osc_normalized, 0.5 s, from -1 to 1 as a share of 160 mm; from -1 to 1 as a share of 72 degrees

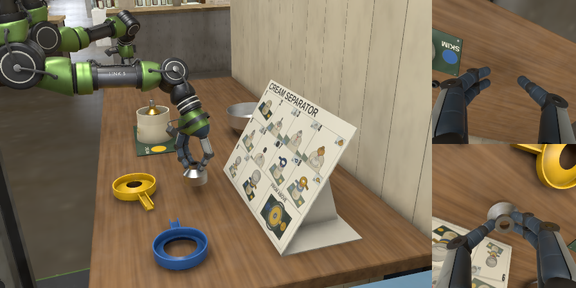R 469 -267 87, -3 5 -100, -54 84 6, 24, tips 0 -22 145, 12 19 146, -12 20 146. L 392 478 163, 0 0 -100, -19 98 0, 46, tips 0 32 145, 12 -31 147, -12 -31 147. Base. Camera 245 -1206 545, 27 88 -39, 95 -31 -4

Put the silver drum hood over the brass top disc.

[-0.059, 0.731, 0.279, 0.002, 0.000, 0.180, 0.86, 0.000, 0.028, -0.013, 0.000, -0.028, -0.011, 0.000, -0.022, -0.008, 0.000, 0.000, 0.000, 0.000, 0.000, 0.000, 0.28, 0.000, 0.000, 0.000, 0.000, 0.000, 0.000, 0.000, 0.000, 0.000, 0.000, 0.000, 0.000]
